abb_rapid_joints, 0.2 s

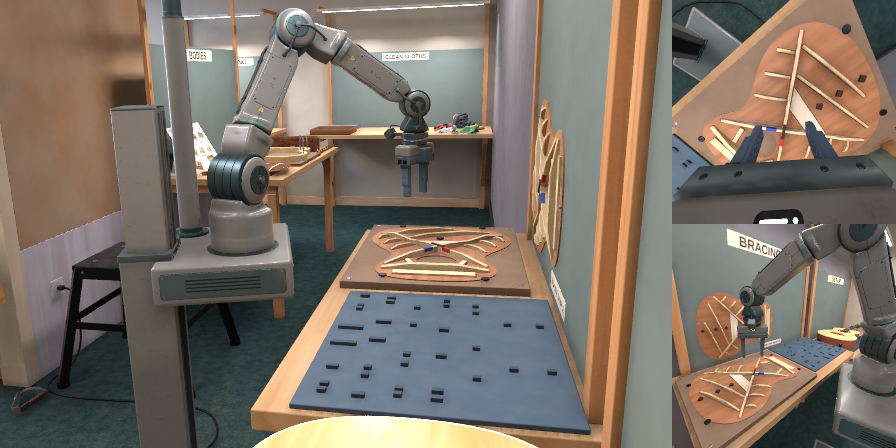R joints -54 29 -43 106 24 54 49, 509 169 175, 1 0 -100, 76 66 1, 60. Torso joints 564. Base. Camera 134 -1399 482, 10 97 -24, 99 -11 -3
MoveAbsJ [-54.4,28.8,-43.3,106.4,23.7,53.6,49.4], vmax, fine, tool0;
g_MoveTo 60.1;
Set_torso [564.2];
Set_base [0.0,0.0,0.0];

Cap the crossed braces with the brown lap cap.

MoveAbsJ [-60.2,27.3,-42.3,107.9,22.5,53.2,51.4], vmax, fine, tool0;
